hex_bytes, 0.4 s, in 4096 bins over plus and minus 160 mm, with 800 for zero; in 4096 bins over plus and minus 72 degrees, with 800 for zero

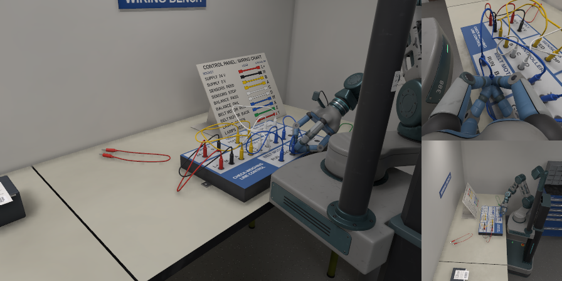R 276 427 915, -71 65 -27, 18 54 82, 3, tips 0 -13 156, 13 0 156, 0 8 154, -8 0 154. Base. Camera 1317, 0 41 91, 100 0 0

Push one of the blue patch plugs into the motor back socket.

8237DF7E5800800800FFF800800800800800800800800800800800800800800800
